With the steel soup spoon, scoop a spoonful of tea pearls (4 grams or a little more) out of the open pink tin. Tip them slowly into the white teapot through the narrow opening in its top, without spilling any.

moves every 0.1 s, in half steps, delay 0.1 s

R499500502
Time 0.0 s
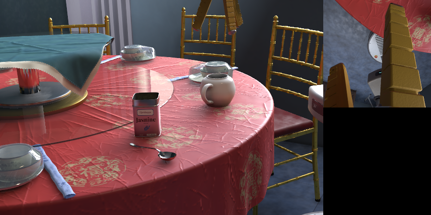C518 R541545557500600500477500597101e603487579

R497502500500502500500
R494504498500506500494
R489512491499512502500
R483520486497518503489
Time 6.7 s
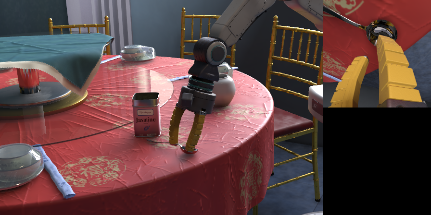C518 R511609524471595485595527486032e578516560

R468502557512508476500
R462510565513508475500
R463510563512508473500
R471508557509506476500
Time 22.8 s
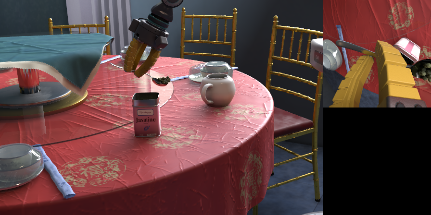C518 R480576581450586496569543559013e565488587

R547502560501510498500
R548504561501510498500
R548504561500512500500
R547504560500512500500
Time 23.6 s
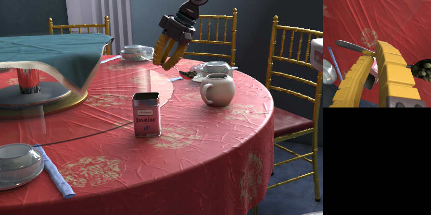C518 R501578608450586505578543545013e574474600

R547504560501514498500
R547504560501512498500
R542502559501512498500
R542504556500514500500
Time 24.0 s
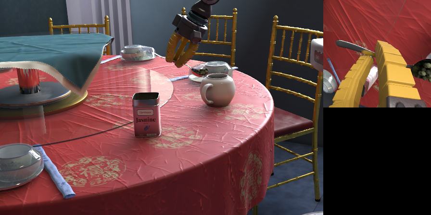C518 R510578619451587510582542539013e576471605

R542504553500514500500
R539504550500512500500
R536502548501512498500
R532504542501512498500
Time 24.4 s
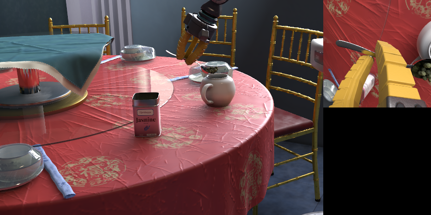C518 R519579630452587514585542530013e579469611

R529504537500510500500
R524502530500508500500
R519502524501506498500
R512500517501504498500
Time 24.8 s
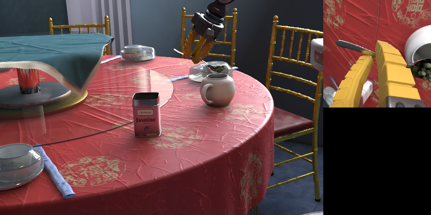C518 R525580637453587517587542524013e582468615

R507500511
R503500505500502500500
hold
hold
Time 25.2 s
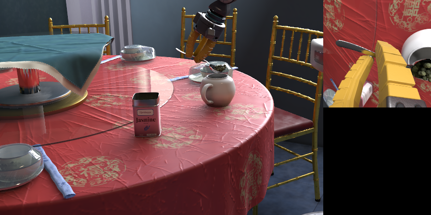C518 R526580639454587518588542523013e582468617

hold
hold
R498500499
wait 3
R501506498
R500514500500500503500
R498520499502500507500
R501520498505498509500
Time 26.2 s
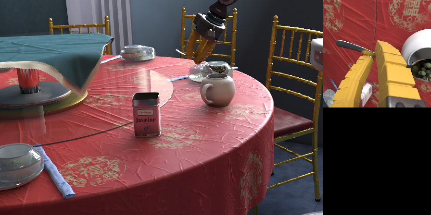C518 R526581639453586518587543523013e581469617

R504510498507498516500
R507500498509500520500
R508494496508500522500
R509492495508500522500
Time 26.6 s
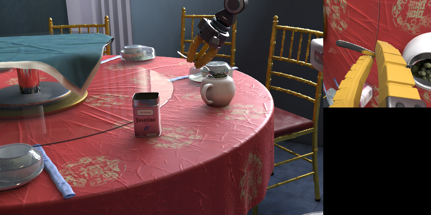C518 R526584638443579522582551526013e579472618

R509490495508500522500
R508492496507500519500
R507492498506500518500
R507492498507500516500
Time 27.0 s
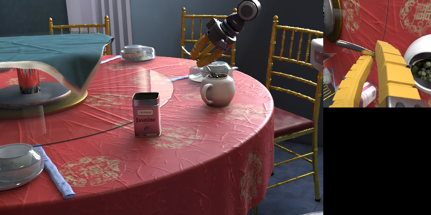C518 R528582637432568527573562529013e577475618

R507492498507500516500
R507492498506500515500
R507492498506500515500
R507492498506500515500
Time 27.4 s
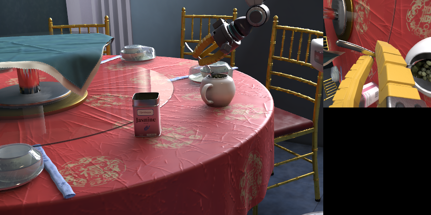C518 R530580637424558530565569532013e575479619

R508494496507500514500
R507494495507498514500
R504494493511496512500
R502492488515492507500
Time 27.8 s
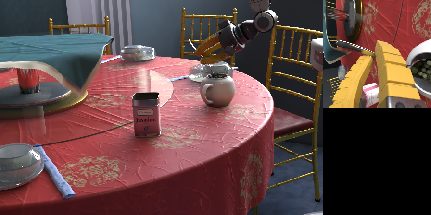C518 R532579636418548532557574536013e572484620

R501492486517490504500
R500494484517490504500
R500496484517490504500
R501494486519490505500
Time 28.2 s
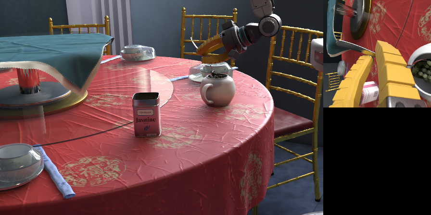C518 R532577633414540531551571549013e570488620

R503496484520490504500
R501498483520488504500
R501500480522488502500
R501500480524488502500
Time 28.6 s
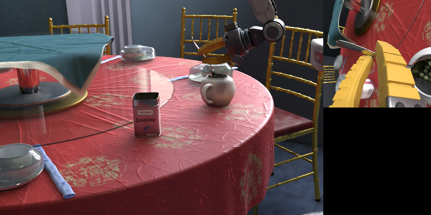C518 R533576630411533530545564562013e567493618

R503502481524488502500
R503504481524490502500
R504504483522490502500
R503502487519492503500
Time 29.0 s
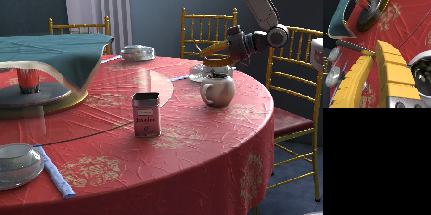C518 R533577626408527528538552577013e564499616

R503498497506498505500
R502494507491504508500
R503492515478510508500
R503490521472512508500
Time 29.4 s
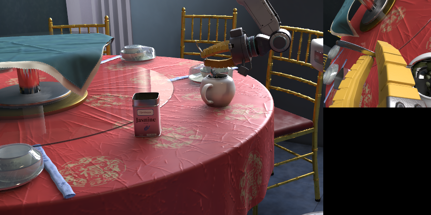C518 R534576625406522527535549580013e563503616

R504490524471512510500
R504492524471514510500
R505494525471514510500
R508496525470514511500
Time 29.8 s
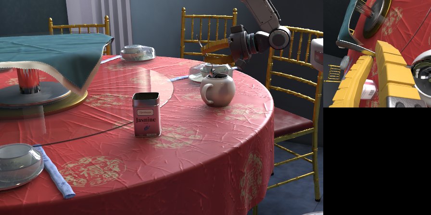C518 R534575629408522531537568564013e565501619

R508496525470514511500
R508498525473514511500
R509500523473514511500
R509500523471514513500
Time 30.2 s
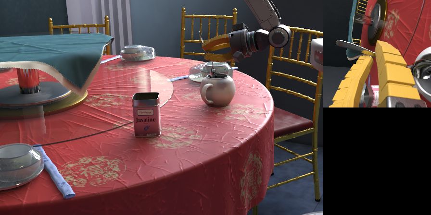C518 R536574635409522536536583543013e566500623

R509502523471514513500
R511504522471514513500
R512504523473514511500
R513506521473514511500
